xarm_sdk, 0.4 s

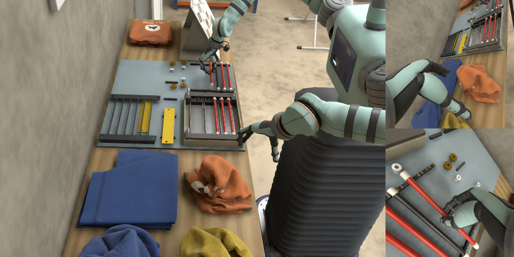R 466 -374 47, -34 0 -94, 94 -1 -34, 5, tips 13 32 104, 20 50 105, 6 50 105. L 393 332 262, 0 0 -100, -77 64 0, 81, tips 13 10 103, 18 -89 104, 3 -90 105. Base. Camera 600 1022 927, -4 -75 -66, -100 1 5
right.set_servo_cartesian([466.0, -374.3, 47.2, -160.2, 0.2, 89.6])
right.set_gripper_position(56)
right.move_thumb(12.8, 31.7, 104.3)
right.move_index(19.9, 49.6, 104.9)
right.move_middle(5.8, 49.6, 105.3)
left.set_servo_cartesian([393.2, 331.6, 262.0, 179.9, 0.0, -130.1])
left.set_gripper_position(850)
left.move_thumb(12.7, 10.4, 103.3)
left.move_index(17.8, -89.1, 104.3)
left.move_middle(3.4, -89.5, 105.2)
base.move(0.0, 0.0, 0.0)

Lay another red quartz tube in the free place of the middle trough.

right.set_servo_cartesian([471.4, -293.2, 72.4, -165.6, 0.2, 89.5])
right.set_gripper_position(0)
right.move_thumb(13.7, 42.7, 100.5)
right.move_index(19.2, 45.2, 103.3)
right.move_middle(5.3, 45.1, 103.0)
left.set_servo_cartesian([392.4, 332.2, 261.0, 179.8, 0.0, -130.1])
base.move(0.2, 0.0, 0.0)
